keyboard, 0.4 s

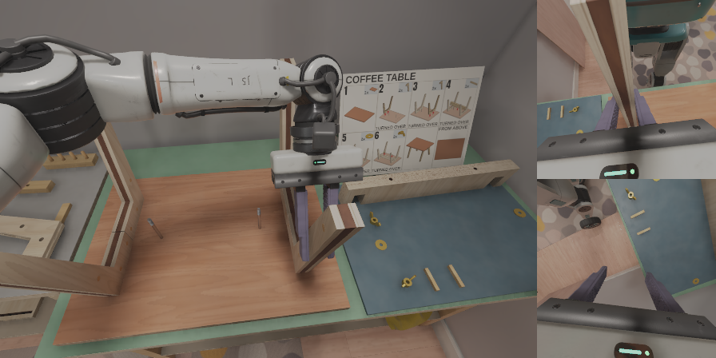R 510 394 109, 0 100 0, 42 0 91, 86. L 79 386 174, 7 82 -57, -99 0 -12, 30. Base. Head 0 50. Camera 595, 0 76 65, 100 0 0

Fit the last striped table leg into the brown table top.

L> f10 w1 x30
